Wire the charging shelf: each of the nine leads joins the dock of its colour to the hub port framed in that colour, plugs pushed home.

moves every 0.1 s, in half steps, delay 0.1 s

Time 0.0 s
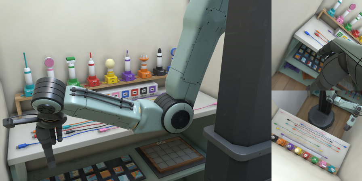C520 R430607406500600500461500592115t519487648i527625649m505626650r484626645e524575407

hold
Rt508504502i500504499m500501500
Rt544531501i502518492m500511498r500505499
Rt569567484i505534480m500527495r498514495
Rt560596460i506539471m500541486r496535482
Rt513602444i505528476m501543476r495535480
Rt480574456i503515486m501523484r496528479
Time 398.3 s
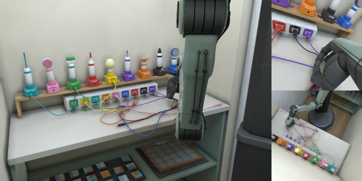C520 R543621547482598501506500600000t524548629i527562632m508555576r487551568e545606440

R542502506
R541502504
R541502504
R542502503
R541502504
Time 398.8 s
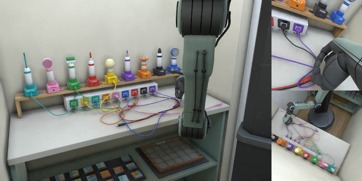C520 R555622548482598501506500600000t524548629i527562632m508555576r487551568e548605442

R542502506
R542502506
R541502504
R542502503
R540506502
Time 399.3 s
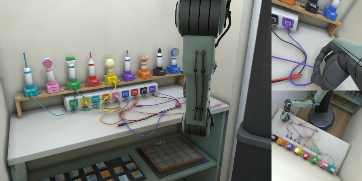C520 R566623549482598501506500600000t524548629i527562632m508555576r487551568e553604444

R535510503
R534514504
R534514504
R535514503
R535512503
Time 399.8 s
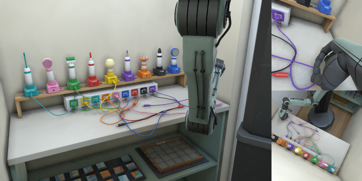C520 R577626550482598501506500600000t524548629i527562632m508555576r487551568e556602446

R535512503
R532512503t500512493
R520508503t500506495i500494494m500499503r500499502
R506502501t499495498i498506497m500499507r500497507
Rt498487501i497514499m500497510r500498508
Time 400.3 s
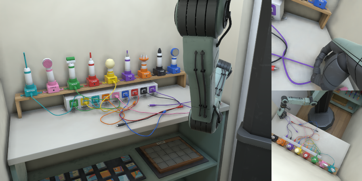C520 R584629551482598501506500600000t524548628i527563631m508554578r487551569e560601448

Rt499486502i497516500m500498509r500499507
Rt500491501i498510501m500500507r500500506
hold
hold
hold
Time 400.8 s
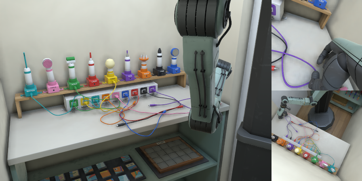C520 R584629551482598501506500600012t523534629i523578630m508553589r487549580e560601448

hold
R500498500t499496500i499504500
R500496500t499493500i499507500
R500492500t500490500i499510500
R500490500t499489504i498510504
R500488500t497489510i498508508
R500486500t496493510i498507510
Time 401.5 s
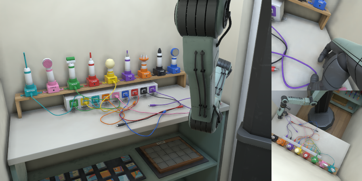C520 R584628551482598501506500600025t522526629i522587630m508553590r487549580e560601448

R500482500i499505507
R500482500
R500488500t499499501
Rt501499501
hold
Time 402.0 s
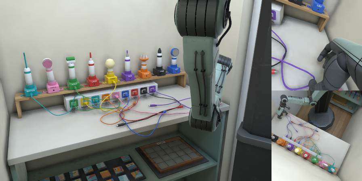C520 R584623551482598501506500600039t518517640i520597642m508553590r487549580e561600449

hold
hold
R496502488t501497505i500503505
R492504476t501498504
R489498466
R485486461
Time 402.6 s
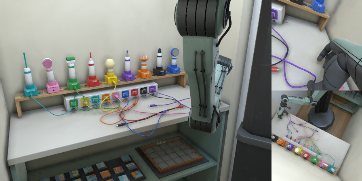C520 R583624548482598501506500600044t520514644i520600646m508553590r487549580e560602447

R480468465
R477452470
R470444480
R467446490
R479464496
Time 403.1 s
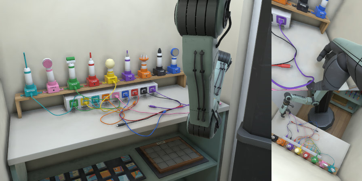C520 R577614540483598502506499600043t520514645i520600647m508553590r487549580e557603443

hold
hold
hold
R498504504496500501500t500497503i500502503
R496510505492498499500t499493504i500506503
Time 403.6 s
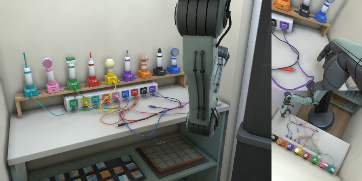C520 R575609539482598501506500600043t520514645i520600647m508553590r487549580e557603444

R496512508490498500500t500491503i500508502
R497512510488498501500t502489502i500510501
R496512508488498501500t501488500i500510500
R496514508487498500500t500490500i500508500
R496514508487498500500
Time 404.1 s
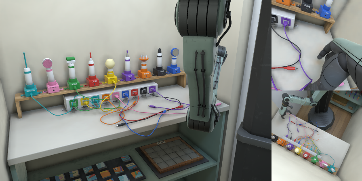C520 R574613541482598491504510599064t521500649i520613650m508553590r487549580e558601449

R496512508490498500500t499498500
R498510507493498500500
R496510505493498500500
R498508504493498500500
R498506504493500500500
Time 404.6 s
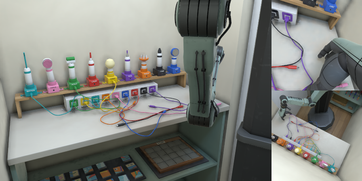C520 R573616542482597482503519598071t519495649i520617650m508553590r487549580e559598454

R498504504
R500504503497500500500
hold
hold
hold
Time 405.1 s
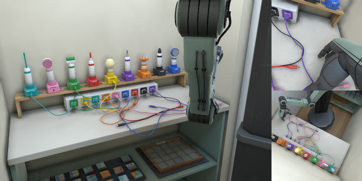C520 R573617543482596477502524597071t519495649i520617650m508553590r487549580e559597457

R499492498
R498484497
R499478496
R501472494t500502500i500497500
R501466494t500506500i500494500
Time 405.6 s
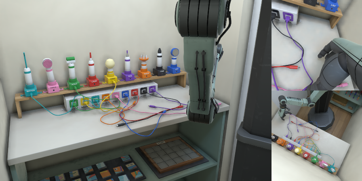C520 R572614542482596477502524597071t519495649i520617650m508553590r487549580e559597457

R501462494t500509500i500491500
R498456494502500499500t500510500i500490500
R495454496504502499500t500510500i500490499
R485466507513506500500t500509497i500490493
R472484516522510499500t500510490i500490487
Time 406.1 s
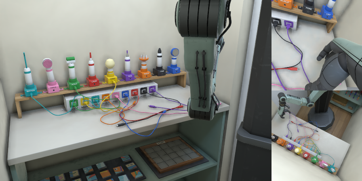C520 R572602541482596481504520598050t520508649i520602649m508553590r487549580e561595460

R459500519522514499500t502511484i502491484
R452510517514516499500t502509484i502491488
R450516511506514501500i502491494
R450522503498512501500t501506495i502490498
R450524498496512501500t500508498i501494499
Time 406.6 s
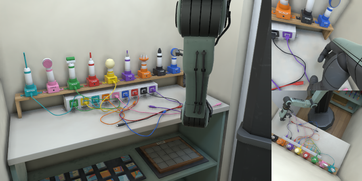C520 R560604546481598495516508598027t522523630i522586631m508553590r487549580e553600454

R451524495496512501500t500510499i500495499
R451526492498512501500i500495500
R453528488500512500500t500505500
R455528487503512500500t501501499i501495498m500500499r500500499
R455528487506512501500t500496500i500499500m500499500r500499500
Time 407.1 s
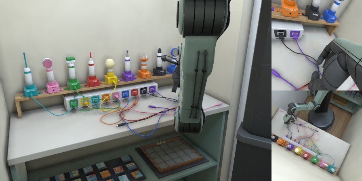C520 R546611544480598496528510595012t522534629i523577631m508553590r487549580e546603448

R453528485507512502500t500499500m500500501
R455526484507510502500t500502500i500500501m500500501r500500501
R461524485506510501500t501511497i502491496m500500497r500501498
R465522484506508501500t500501500i500501500m500500499r500501500
R469518486507506502500t500500501i500501500
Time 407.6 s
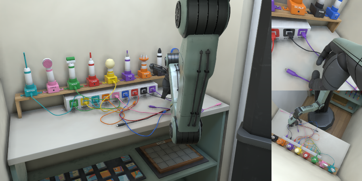C520 R534618540479598504538505592005t523538627i525572628m508552588r487549579e540607436

R470516488507504502500i499505502m500500502
R474514489504504502500r500499501
R480510490504504502500
R484508492
R489506496503500500500
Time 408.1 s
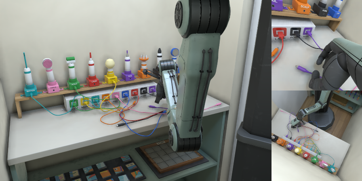C520 R527622537478597509542501591009t523536629i524576630m508552590r487548580e539609428

R493502498
hold
R500500500
Rt500502500i500499500
Rt500503499i500498499m500500499r500500499
Rt500501500i500499500m500501500
Rt500502499i500497499m500500499
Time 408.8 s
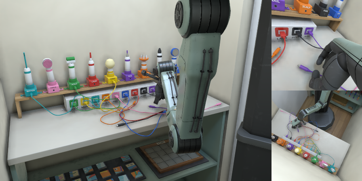C520 R526623537478597510542500591008t523537629i524576630m508552590r487548580e539609426

Rt500506498i501494498m500500496r500500497
Rt501509496i502492496r500500496
Rt500498501i500502501m500500502r500500501
R497502502m500500503
R479516511
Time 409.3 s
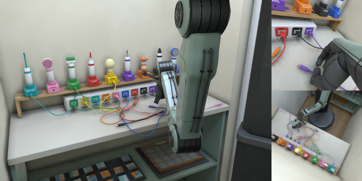C520 R526623537478597510542500591001t523542627i525571629m508552588r487548578e539609426

R463528521500502500500i499502501m500500501
R471532518
R485530509
R495524504
R500518500
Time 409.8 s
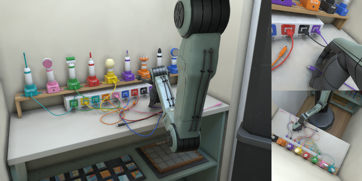C520 R519630541478597510542500591007t523538629i524575630m508552589r487548580e538609428

R500514500
R499512498
R500510500
R500510500
hold
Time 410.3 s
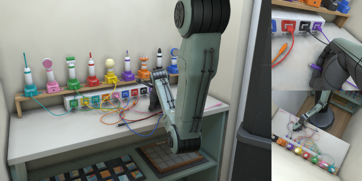C520 R519633541478597510542500591006t523538628i524575630m508552589r487548580e538609426

hold
Rt499502501i500499500
Rt499505501i500496501
hold
Ri501495501
Ri501495500
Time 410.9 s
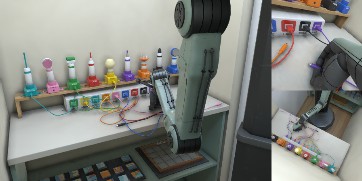C520 R519633541478597511542500591001t522542628i524572631m508552589r487548580e538609426

Rt500502500i501495500
Rt501506497i501493496m500500498r500500499
Rt502516491i503485490m500500496r500500497
Rt503523486i504479485r500500496
R500498500m500500496r500500496
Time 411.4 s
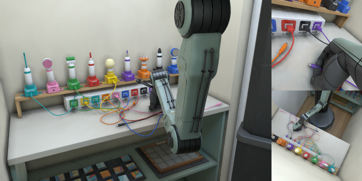C520 R519634541478597511542500591000t523544627i525567629m508552587r487548578e538609426

R500488500t503523487i504479487m500500496r500500496
R501478502t503521488i504480488m500500496r500500497
R502472499t502517491i503483490m500500496r500501497
R502464496t502513493i502487493m500500496r500501497
R500456497t502509495i502490495m500500496r500501497
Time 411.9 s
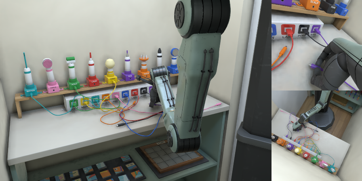C520 R520630541478597510543500591000t522545628i525567630m508552581r487548573e538609427

R502454496m500500497r500501497
R502456496m500501497r500501497
R502474496
Rm500502499r500502499
hold
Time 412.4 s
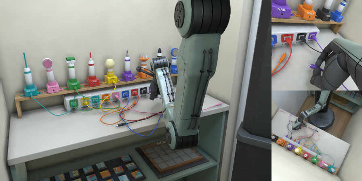C520 R520619540478597511543500590000t523544628i525567630m508553576r487550568e537608431

hold
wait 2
R490494507496508501500
R482490516494516502500
R475486524493524500500t501511495i502489494
R468480527490532500500t502513493i503486492
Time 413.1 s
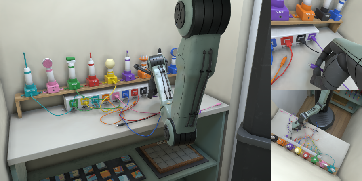C520 R518618542478597509550503587000t523544628i525568630m508555576r487552568e536607435

R460474530492540499500t502516491i503484490
R456470534495544496500t503518490i504482489
R449466539499546496500t503520488i504480486
R446464541502546496500t503522486i504478484
R447466549505540494500
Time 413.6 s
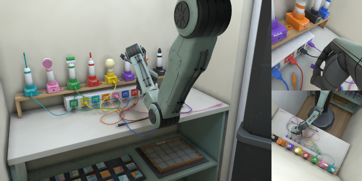C520 R506610552484598513580505559000t523545628i525567630m508555576r487552568e523599453

R449472555505532494500
R457482556505520496500
R468490550503508498500
R479496539
R488498527501500502500
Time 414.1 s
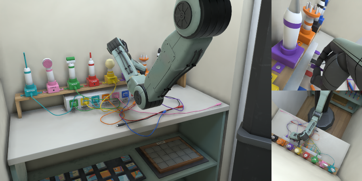C520 R494604566492598519591500541000t523545627i525567630m508555576r487552568e510586469

R495500514t503521488i504479486
Rt502517491i503483489m500500499r500501499
Rt502513493i503486491m500500497r499501498
Rt501509495i501490494m500500498
Ri502490494m500499500
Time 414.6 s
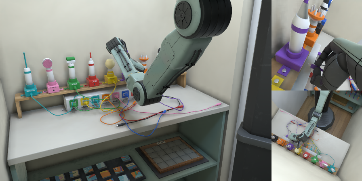C520 R493604569491598519591500541000t523544628i524567631m508555574r486553566e509584472

Rm500500501r500500501
hold
R498500501
R498500507503506500500
R494500512506512501500
R493500510506508501500
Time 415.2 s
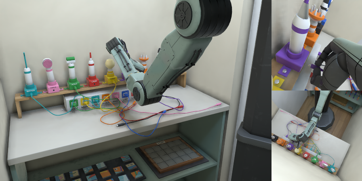C520 R493604569491598520592500540000t523544628i525567631m508555574r486553567e508583472

R496502505
R498500504
R498500507
R496500508
R496500508t502511495i502489493m500500501r500499500
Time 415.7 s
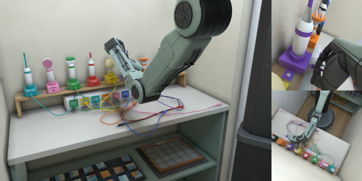C520 R492605572492597523593500536000t522544628i525567631m508555574r486553567e507582473

Rt503513493i503486491
Rt503516492i503484490
Rt504518490i504482488
Rt504520488i504480486
Rt504522487i503478484
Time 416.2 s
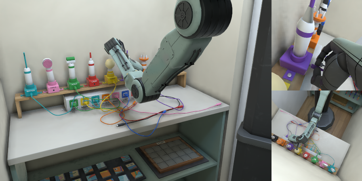C520 R492605572492597523593500536000t522545628i526567631m508555575r486552567e507581474

Ri505478484
R499500506t505522487
R496500508504502502500
R493498510507506502500
R491498514504510502500
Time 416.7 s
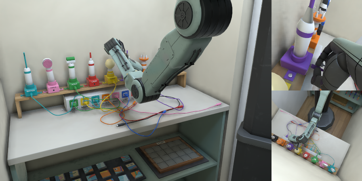C520 R491605573491597524594500535000t522545627i525568631m508555575r486552567e507581473

R489498516501510502500
R492498519500506500500
R493500520
R495500519
R494498515
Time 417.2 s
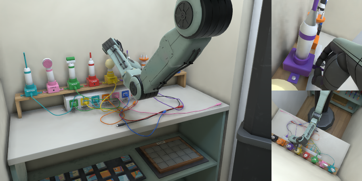C520 R490605574492596526596500529000t520545627i524568631m508555575r486552567e505579475

R492498516
hold
hold
R496498508t503511494i502487493
R500498503t501500500i500499500
Rt500499500i500501500
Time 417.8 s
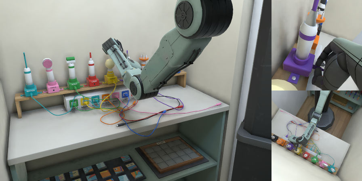C520 R490604574492596527596500529000t520545627i524568631m508555575r486552567e505579475

R498500501
Rt500499500i500501500
Rt500498500i500501500
Rt500494500i499505499m500500501r500500501
Rt501494501i499507499m500499506r500498506
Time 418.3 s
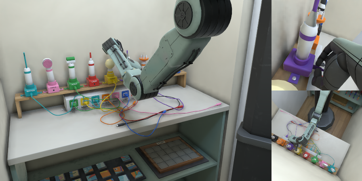C520 R490604574492596526596500529000t519543627i524570631m508555575r486552567e505579475

Rt502496501m500498509
Ri500502500m500498509r500499506
R504498492i500499500m500500507r501499506
R508498484t501500500m500500505r501499506
R511500479
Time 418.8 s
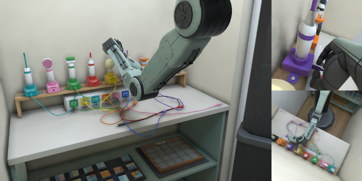C520 R491604573492596526596500529007t521538628i524576630m508553587r486549576e506580475

R512500473
R512500473r500500501
R510500477t500500501m500500501
R507500487
R502500496
